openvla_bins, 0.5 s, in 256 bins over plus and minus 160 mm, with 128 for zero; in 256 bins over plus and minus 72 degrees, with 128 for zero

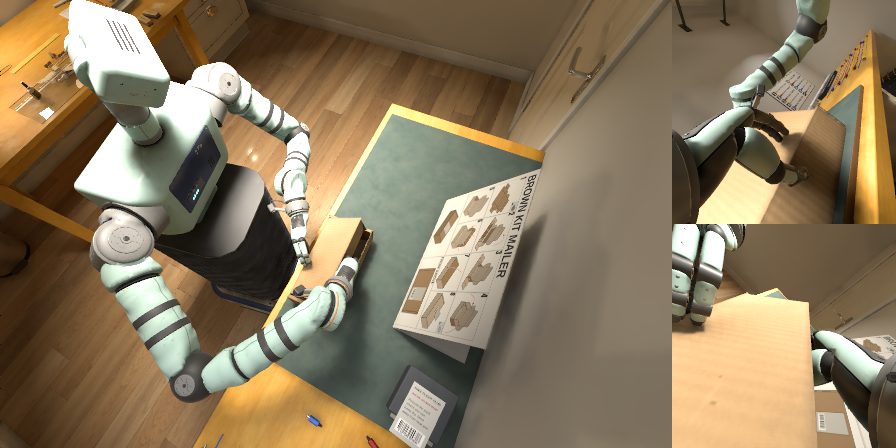R 35 125 820, 14 26 96, 47 -87 17, 0, tips 12 46 99, 17 40 103, 4 41 105. L -79 87 852, 28 86 43, -6 -44 90, 50, tips 13 -8 104, 18 -71 106, 4 -70 105. Base. Camera 1734, -7 -42 -91

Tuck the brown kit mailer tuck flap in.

138 130 123 124 135 127 0 128 128 128 128 128 128 128 128 128 130 132 136 128 128 128 163 128 128 128 128 128 128 127 127 128 128 128 128
